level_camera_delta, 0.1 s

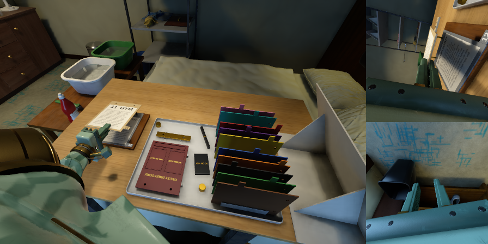R 313 905 -397, 38 91 -18, 4 18 98, 30. L -289 477 432, 19 17 97, -3 99 -16, 2. Base. Head 39 46. Camera 1361, 0 72 70, 100 0 0

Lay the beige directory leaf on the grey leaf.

L500509500500500501498 E499500
